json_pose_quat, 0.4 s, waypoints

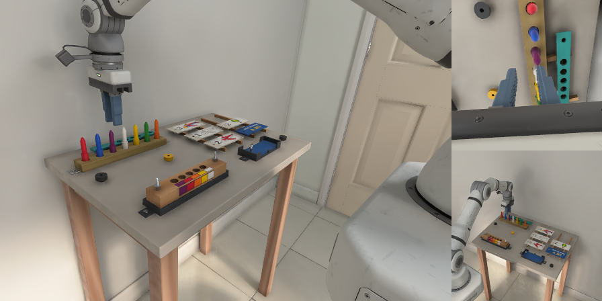R 732 186 875, 0 0 -100, 100 9 0, 25. Base. Camera 104 443 1090, 62 -67 -41, -70 -71 7
{"arm": {"position": [0.732, 0.186, 0.875], "rotation": [0.000, -0.675, -0.738, -0.001], "gripper": 0.025}, "base": [0.000, 0.000, 0.000]}

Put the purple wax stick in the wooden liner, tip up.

{"arm": {"position": [0.741, 0.193, 0.872], "rotation": [-0.001, -0.666, -0.746, -0.004]}}
